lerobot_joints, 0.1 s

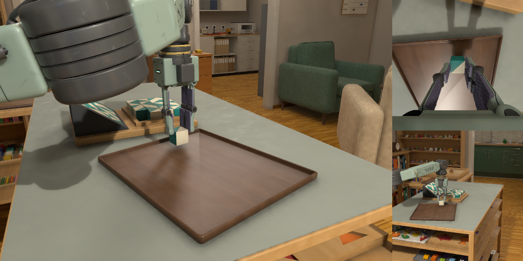R joints 44 99 -80 105 -79 97 -38, 702 75 62, 0 0 -100, 98 18 0, 31. Torso joints 578. Base. Camera 472 -538 272, 38 86 -33, 91 -41 -2
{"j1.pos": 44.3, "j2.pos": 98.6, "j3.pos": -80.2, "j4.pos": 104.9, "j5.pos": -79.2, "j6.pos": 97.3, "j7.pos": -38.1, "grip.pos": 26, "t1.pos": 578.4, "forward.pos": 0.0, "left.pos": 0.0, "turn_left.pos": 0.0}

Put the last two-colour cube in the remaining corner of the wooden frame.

{"j1.pos": 43.9, "j2.pos": 100.6, "j3.pos": -78.0, "j4.pos": 103.5, "j5.pos": -76.8, "j6.pos": 99.1, "j7.pos": -37.9, "grip.pos": 23, "t1.pos": 578.4, "forward.pos": -0.2, "left.pos": -0.1, "turn_left.pos": 0.0}
